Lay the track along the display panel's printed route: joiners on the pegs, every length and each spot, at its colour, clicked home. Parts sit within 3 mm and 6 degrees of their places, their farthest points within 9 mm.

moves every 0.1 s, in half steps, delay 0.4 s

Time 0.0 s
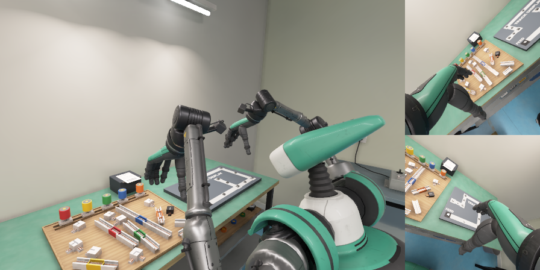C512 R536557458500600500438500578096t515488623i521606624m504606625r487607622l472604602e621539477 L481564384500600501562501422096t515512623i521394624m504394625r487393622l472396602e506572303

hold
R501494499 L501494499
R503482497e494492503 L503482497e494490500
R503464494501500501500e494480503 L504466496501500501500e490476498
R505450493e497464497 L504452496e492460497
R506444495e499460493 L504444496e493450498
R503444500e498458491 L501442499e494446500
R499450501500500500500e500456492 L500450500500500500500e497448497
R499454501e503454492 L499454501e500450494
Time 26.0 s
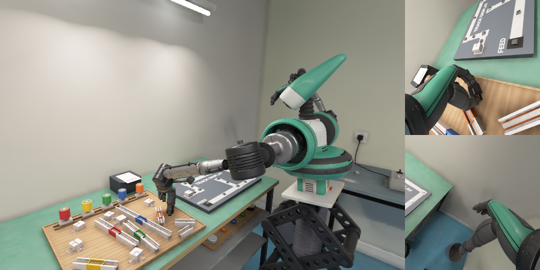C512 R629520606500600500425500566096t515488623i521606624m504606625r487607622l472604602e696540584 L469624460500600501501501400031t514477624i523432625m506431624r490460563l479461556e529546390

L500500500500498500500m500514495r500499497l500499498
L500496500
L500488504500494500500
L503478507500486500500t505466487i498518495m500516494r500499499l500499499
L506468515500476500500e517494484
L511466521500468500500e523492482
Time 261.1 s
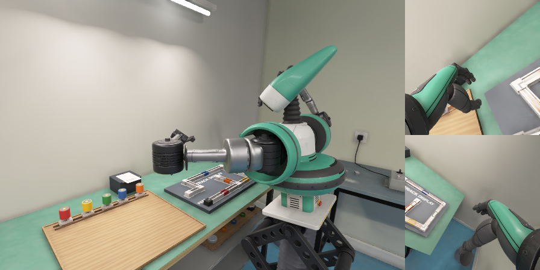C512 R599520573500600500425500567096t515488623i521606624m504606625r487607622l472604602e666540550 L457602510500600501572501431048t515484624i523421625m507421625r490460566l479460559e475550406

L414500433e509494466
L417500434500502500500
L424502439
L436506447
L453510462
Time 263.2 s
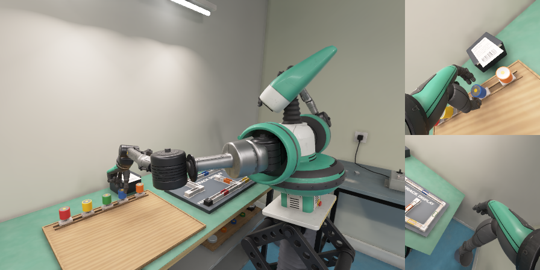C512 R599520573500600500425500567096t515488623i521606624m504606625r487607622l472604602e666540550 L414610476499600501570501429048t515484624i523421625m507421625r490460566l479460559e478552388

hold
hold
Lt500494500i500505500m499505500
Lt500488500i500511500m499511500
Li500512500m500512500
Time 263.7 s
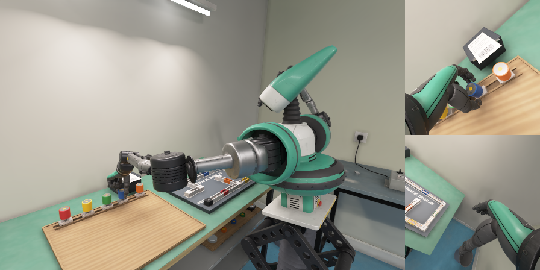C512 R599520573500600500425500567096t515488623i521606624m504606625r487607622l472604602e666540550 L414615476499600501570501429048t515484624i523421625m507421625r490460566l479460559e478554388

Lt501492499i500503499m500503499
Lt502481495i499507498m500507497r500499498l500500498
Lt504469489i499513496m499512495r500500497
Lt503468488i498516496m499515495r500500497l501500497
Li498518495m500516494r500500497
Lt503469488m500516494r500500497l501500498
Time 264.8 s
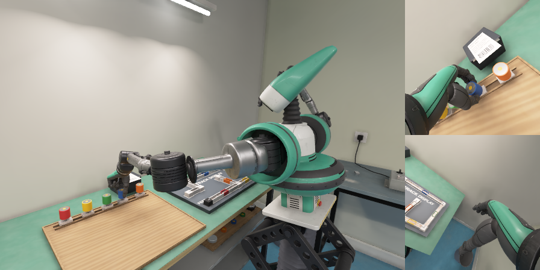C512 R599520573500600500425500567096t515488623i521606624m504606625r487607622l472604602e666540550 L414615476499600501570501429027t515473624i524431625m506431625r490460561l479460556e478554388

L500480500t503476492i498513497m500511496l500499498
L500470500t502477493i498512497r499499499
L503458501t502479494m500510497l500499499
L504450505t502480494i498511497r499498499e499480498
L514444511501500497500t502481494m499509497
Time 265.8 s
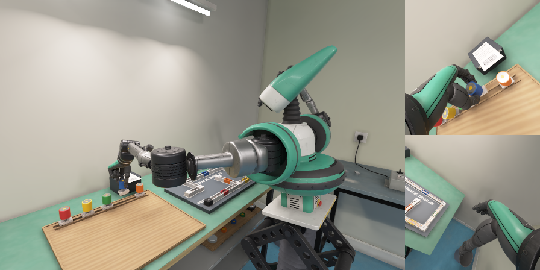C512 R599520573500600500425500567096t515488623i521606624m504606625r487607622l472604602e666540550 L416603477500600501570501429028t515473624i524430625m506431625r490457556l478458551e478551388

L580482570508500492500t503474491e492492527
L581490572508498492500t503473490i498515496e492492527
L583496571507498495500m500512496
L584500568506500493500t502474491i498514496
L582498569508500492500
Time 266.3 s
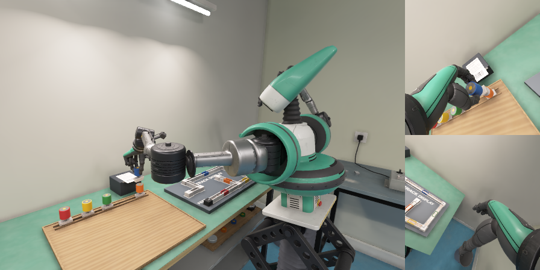C512 R599520573500600500425500567096t515488623i521606624m504606625r487607622l472604602e666540550 L431593490504600505571501429027t515473624i524431625m506431625r490457556l478458551e477549390

L582500569508500494500
L582500569508500494500t502476492i498513497m500511496e494500553
L583498571507500495500e496498556
L582498569507498495500t502477493e498498560
L582500569508498494500t502478493e500504561
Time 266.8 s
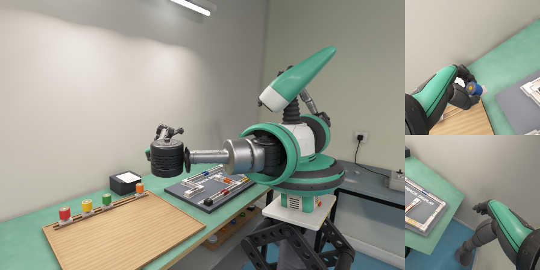C512 R599520573500600500425500567096t515488623i521606624m504606625r487607622l472604602e666540551 L452592508510599512572501430027t515473624i524431625m506431625r490457556l478458551e475548399

L582502569508500492500m500510496e503504562
L582502569508500492500t502479493i499512497m500510497
L582510569507500495500
L582514569507498495500
L582522569508498494500e518514573
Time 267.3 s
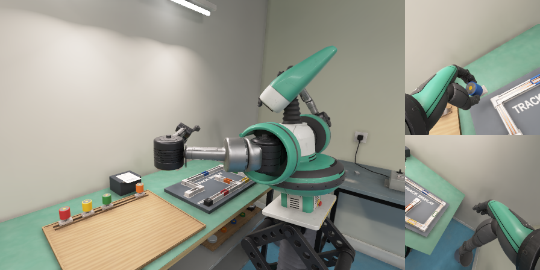C512 R599520573500600500425500567096t515488623i521606624m504606625r487607622l472604602e666540550 L473592526514597518572502431027t515473624i523431625m506431625r490457556l478458551e474549413

L579530566508498494500e521516569
L570536557507500495500
L560538548505500496500
L545532537506500498500
L532526528
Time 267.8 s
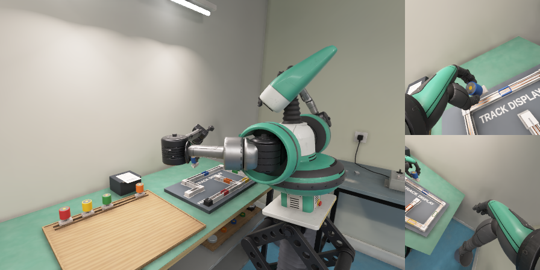C512 R599520573500600500425500567096t515488623i521606624m504606625r487607622l472604602e666540550 L494596544520595524573502432027t515473624i524431625m506431625r490457556l478458551e477551431

L519516514
L509510505502500499500
L503506501
hold
hold
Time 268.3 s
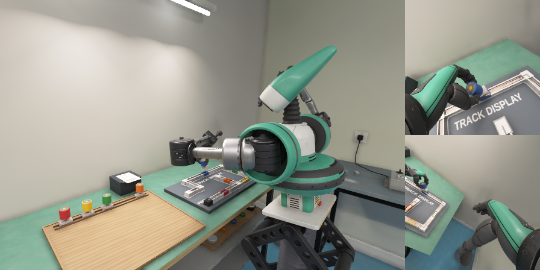C512 R599520573500600500425500567096t515488623i521606624m504606625r487607622l472604602e666540550 L507604554522594527573502432027t515473624i524431625m506431625r490457556l478458551e483557443

hold
L497506499503502503500
L497514497507504506500
L498518496
L498514496501502502500
L496508495
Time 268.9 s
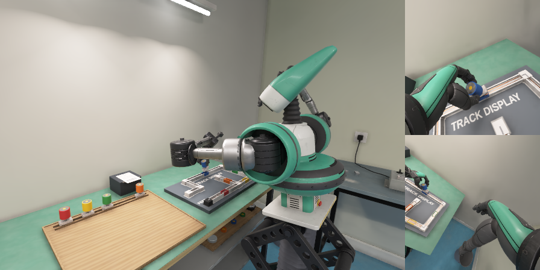C512 R599520573500600500425500567096t515488623i521606624m504606625r487607622l472604602e666540550 L507606555522593528573503432027t515473624i524431625m506431625r490457556l478458551e483558444

L493502494497500503500e498490501
L496500495494500507500
L500498500491500508500
L501502502491500508500
L503504503492500506500
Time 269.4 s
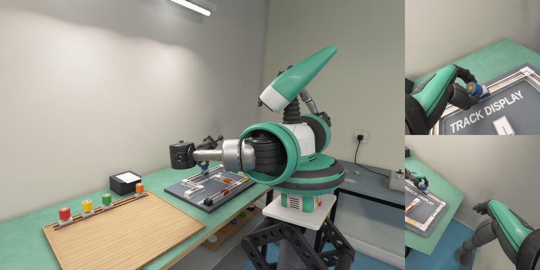C512 R599520573500600500425500567096t515488623i521606624m504606625r487607622l472604602e666540550 L506609554520593529571506430027t515473624i524431625m506431625r490457556l478458551e483560442

hold
hold
hold
L499500498
L500498500t500483495i498510497m500508497
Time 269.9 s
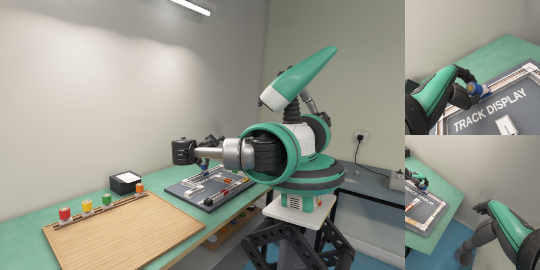C512 R599520573500600500425500567096t515488623i521606624m504606625r487607622l472604602e666540550 L507609554515596523571506430027t516473624i524430625m506431625r490457556l478458551e484558445

Lt500494499i499503499m500503499
Lt500501500i500499500m500499500
Lt500501500i500499500m500499500
Lt500501500i500498500m500498500
Lt500502500i500498500m500498500
Lt500503500i500497500m500497500
hold
Lt500503500i500499500r500500503l501502502
Li500501500r500501504l501502503
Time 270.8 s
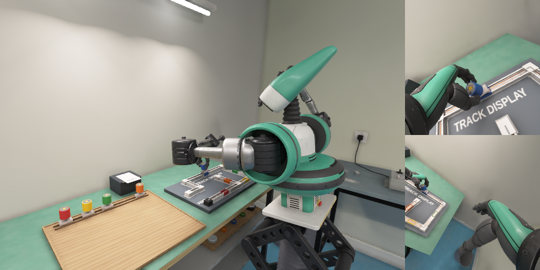C512 R599520573500600500425500567096t515488623i521606624m504606625r487607622l472604602e666540550 L506609554515596523571506430032t516476624i524428625m506429626r490457556l478458551e484557446

Lr500502507l500502505
L499496498
L498490496r500500504
L496482495500498500500t499500500r500500502l501500502
L495476493499496498500r500500502
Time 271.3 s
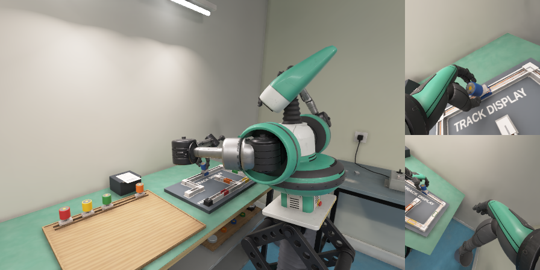C512 R599520573500600500425500567096t515488623i521606624m504606625r487607622l472604602e666540550 L506609554515596523571506430038t516479624i524426625m506426626r490458559l479460553e484557446

L494472492499494498500l501500502
L494472492499494498500r500500502l500500502
L500478489500494496500
L505484487501496493500
L515494480504498489500
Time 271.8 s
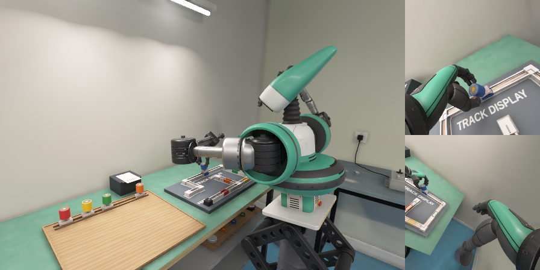C512 R599520573500600500425500567096t515488623i521606624m504606625r487607622l472604602e666540550 L506606553515596523572505431038t515480624i524427625m506426626r490459565l479461558e484556445

L521500478505500487500e490504476
L521506482506500489500
L515508489503500492500
L507508497
L502504504498502501500
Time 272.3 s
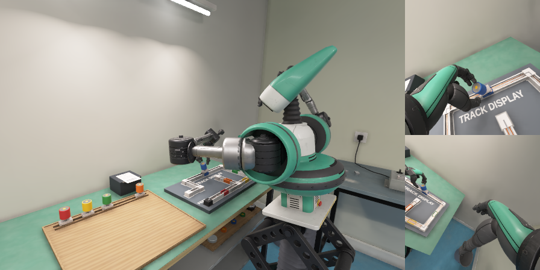C512 R599520573500600500425500567096t515488623i521606624m504606625r487607622l472604602e666540550 L507602549520595525575502434038t515480624i524427625m506426626r490459566l478461559e482555442

L504504509492502508500
L513504514484500513500
L518504521476500521500
L521504524472500525500i499499500
L521504524473500523500
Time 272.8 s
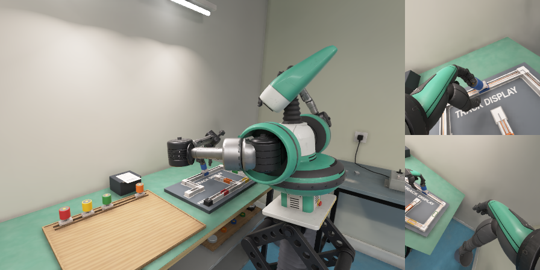C512 R599520573500600500425500567096t515488623i521606624m504606625r487607622l472604602e666540550 L510603548523594526575500433038t515480624i524427625m506427625r490459566l478461559e481556440

L520506520476500519500
L512514512484500513500e530486539
L507520506491500508500m501498501
L501526502m501497501
L501530502i501499501
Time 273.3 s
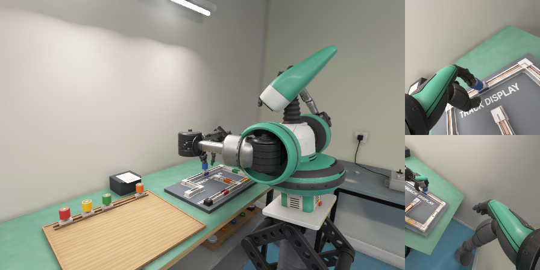C512 R599520573500600500425500567096t515488623i521606624m504606625r487607622l472604602e666540550 L514603552506600507575500434037t515480624i523427625m506428625r490459566l478461559e489552454

L499532503m501496501
L497530503m501496502
Li501497502
Li501496502m500494502
Li502494502m500493503
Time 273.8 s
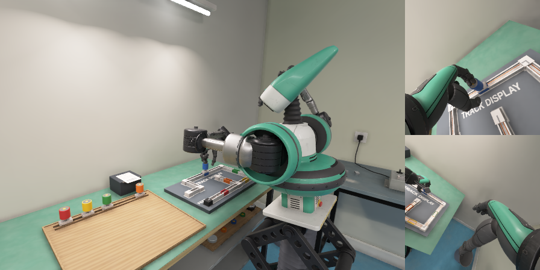C512 R599520572499600500425499567096t515488623i521606624m504606625r487607622l472604602e666540550 L514604554499600503575503434036t515480624i523428624m506428624r490459566l478461559e493550460

Li502493502
Lm500493503
L502522499i502492502m500492503
L503506497i503491502
L504498498
L500494500i502494501
L500488500
L497478497i499503499
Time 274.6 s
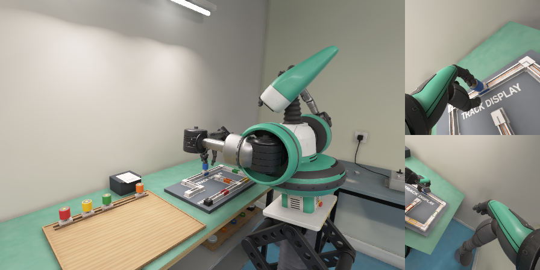C512 R599520572499600500425500567096t515488623i521606624m504606625r487607622l472604602e666540550 L514604554499600503575503434036t515480624i523429625m507428625r490459566l478461559e493550460

L490472491499498498500t500504500i498501498m500500498
L480472485500496500500i498501499m500501498
L465480474500494500500m500502498
L448490461500492500500e470490461
L432496449500488500500e462492447
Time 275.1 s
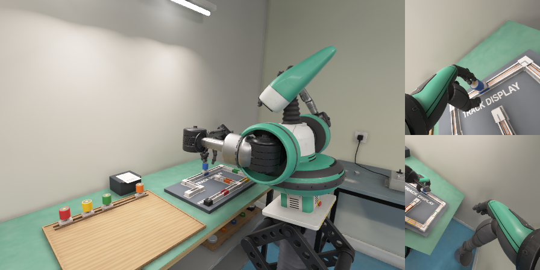C512 R599520573500600500425500567096t515488623i521606624m504606625r487607622l472604602e666540551 L515601553501600501575500433043t515480624i525422627m507421627r490459566l478461559e493549460

L420498441500486500500e460494437
L413500435499486498500e459500431
L410498432499486498500e464498426
L410502432498484501500e468500427
L410500432498484501500e473498429
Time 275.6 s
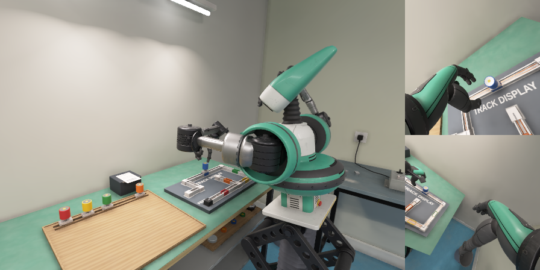C512 R599520573500600500425500567096t515488623i521606624m504606625r487607622l472604602e666540550 L504597546501600501579500438046t515483624i523423626m507423625r490459566l478461559e487546451

L410502432498484501500e477502427
L408498433500484500500e482500427
L408498433500484500500e486500432
L410500432500484500500e489502435
L410500432500486500500e493502438
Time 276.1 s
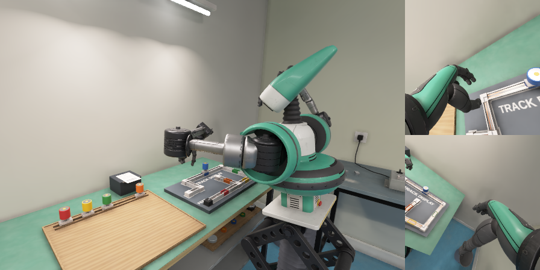C512 R599520573500600500425500567096t515488623i521606624m504606625r487607622l472604602e666540550 L482597529501600501586500449046t515483624i523423626m507423625r490459566l478461559e478546433

L410500432500486500500e496500441
L410506432498484501500e498502446
L410510434498484501500e501504452
L416518438498486501500e501508462
L424524446500488500500e502510469
